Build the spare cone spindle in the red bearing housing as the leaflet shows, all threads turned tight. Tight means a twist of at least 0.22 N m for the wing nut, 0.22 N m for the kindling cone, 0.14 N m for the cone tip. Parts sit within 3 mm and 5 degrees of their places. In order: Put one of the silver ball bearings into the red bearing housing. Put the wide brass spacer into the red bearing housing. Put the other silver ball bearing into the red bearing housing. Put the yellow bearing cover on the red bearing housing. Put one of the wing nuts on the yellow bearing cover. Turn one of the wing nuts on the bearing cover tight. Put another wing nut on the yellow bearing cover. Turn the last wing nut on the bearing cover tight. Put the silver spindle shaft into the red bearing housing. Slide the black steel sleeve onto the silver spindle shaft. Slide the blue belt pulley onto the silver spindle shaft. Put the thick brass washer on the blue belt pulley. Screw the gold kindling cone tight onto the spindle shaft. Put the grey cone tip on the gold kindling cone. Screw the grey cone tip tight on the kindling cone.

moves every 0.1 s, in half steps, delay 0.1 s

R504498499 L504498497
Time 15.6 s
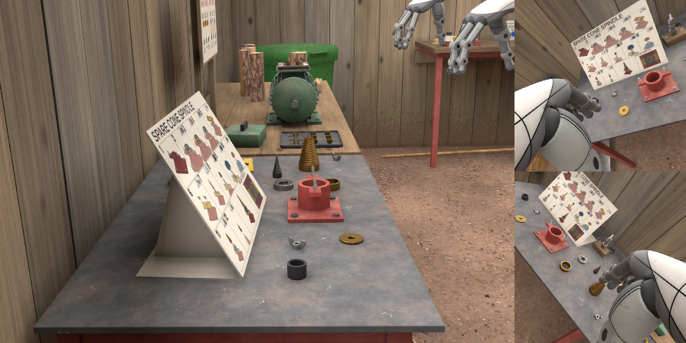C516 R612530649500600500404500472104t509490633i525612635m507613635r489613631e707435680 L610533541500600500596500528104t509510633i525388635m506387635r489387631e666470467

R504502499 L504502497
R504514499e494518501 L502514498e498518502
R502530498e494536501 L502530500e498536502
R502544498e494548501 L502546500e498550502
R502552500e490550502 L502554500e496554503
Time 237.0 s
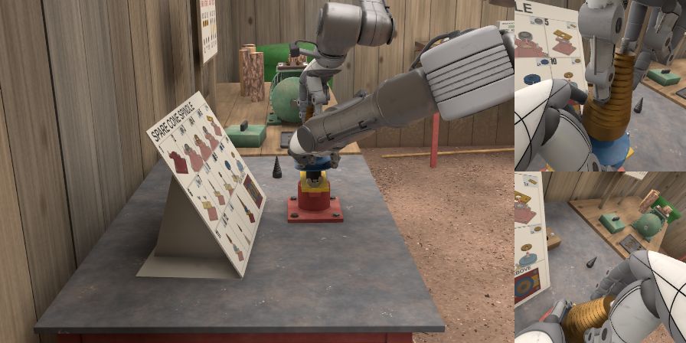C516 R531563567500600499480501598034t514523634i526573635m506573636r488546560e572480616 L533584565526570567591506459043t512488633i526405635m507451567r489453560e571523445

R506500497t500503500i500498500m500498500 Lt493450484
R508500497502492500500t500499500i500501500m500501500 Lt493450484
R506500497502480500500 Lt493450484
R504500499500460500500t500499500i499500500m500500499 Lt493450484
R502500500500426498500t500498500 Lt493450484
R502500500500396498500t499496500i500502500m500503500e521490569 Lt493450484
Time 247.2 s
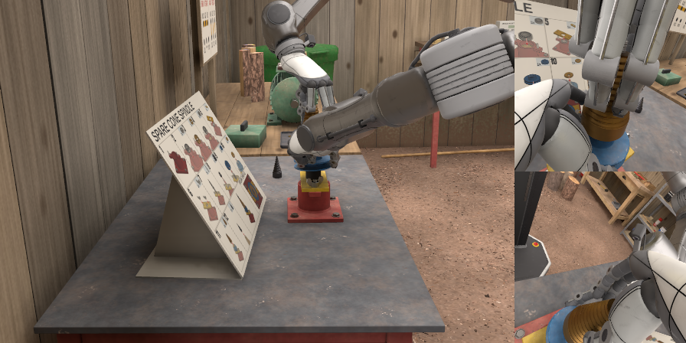C516 R532563566499600499570500428043t514520634i525580635m507580635r489544571e575477624 L533584565526570567591505460043t512488633i525405635m507451567r489453560e571522445

R501498496502382498500 Lt492450484
R501498496502382498500 Lt492450484
R503496495502406500500t501504500 Lt492450484
R504496497502450500500 Lt492450484
Lt492450484
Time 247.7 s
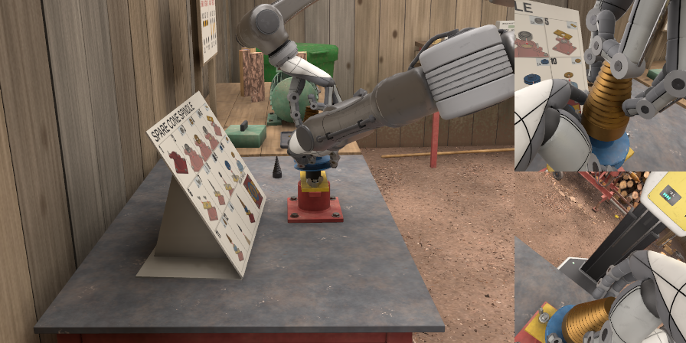C516 R532563566499600499600501507044t514520634i525580635m507580635r489544571e570481606 L533584565526570567591505460043t512487633i525405635m507451567r489453560e571522445

R502500502502498500500t501505500 Lt492450484
Lt492450484
Rt500502499i500497500m500497500 Lt492450484
R504500499500502500500i500496500m500496500 Lt492450484
R504500501500506500500t500501499i500496500m500496500 Lt492450484
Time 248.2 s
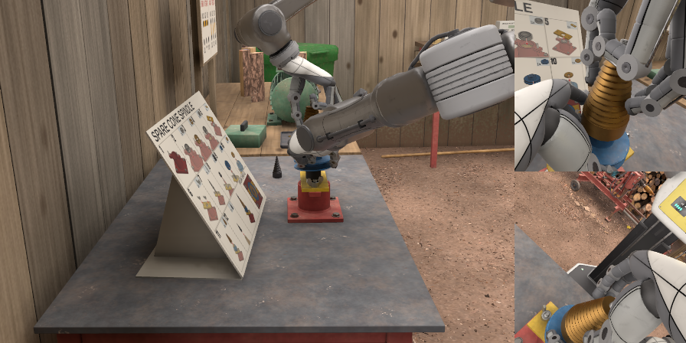C516 R531563566499600500599501514042t514521635i525579635m507579635r489544571e570481604 L533584565526570567591505460043t512487633i525405635m507451567r489453560e571522445

R504498501500512500500t500501500i500496500m500496500 Lt492450484
R502498502500522500500t500501500i500496500m500496500 Lt492450484
R502498502500538500500t500501500i500496500m500496500 Lt492450484
R502500502500564500500t500501500i500496500m500496500e504506540 Lt492450484
R502500502498596500500t500502500i500501500m501500500 Lt492450484
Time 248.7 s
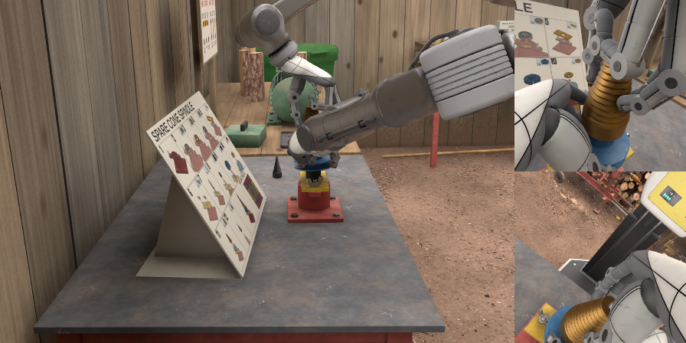C516 R532563566500600501600500493038t513519634i526573635m507573635r489544571e571481610 L533584565526570567591505460043t512487633i525405635m507451567r489453560e571522445

R501500504498616500500t501514498i499496499m500496498r500500499 Lt492450484
R501498504498626500500t502526494i499491497m500490496r500500497e534476606 Lt492450484
R502498502498626500500t503533491i498485496m499485494 Lt492450484
R502498502498626502500t503531491m499484494r500500497 Lt492450484
R504498501498626502500t503532491i498485496m499483493r500500497 Lt492450484
